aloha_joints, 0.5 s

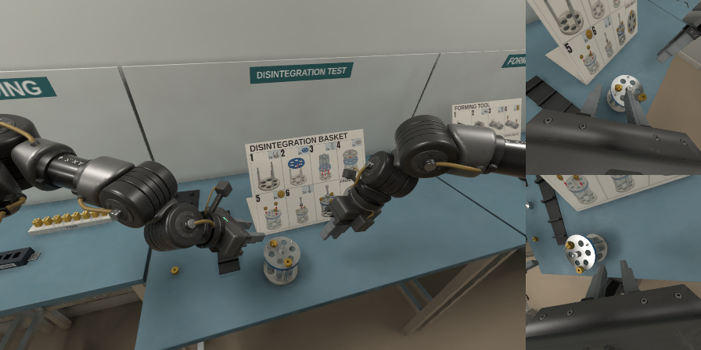R joints 102 34 -97 113 -65 10 -32, 499 -129 144, 3 35 -94, 40 -86 -31, 25. L joints 100 34 -103 139 -46 -41 -42, 475 62 164, 54 -55 -64, -70 -72 3, 40. Torso joints 753. Base. Camera 138 9 584, 80 7 -59, 9 -100 0
[1.741, 0.588, -1.803, 2.418, -0.801, -0.721, -0.740, 0.36, 1.773, 0.600, -1.688, 1.965, -1.137, 0.183, -0.557, 0.23, 0.753, 0.000, 0.000, 0.000]

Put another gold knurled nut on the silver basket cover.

[1.411, 0.907, -1.702, 2.250, -0.413, -0.232, -1.697, 0.36, 1.751, 0.373, -1.683, 1.661, -1.231, 0.451, -0.150, 0.23, 0.753, 0.000, 0.000, 0.000]
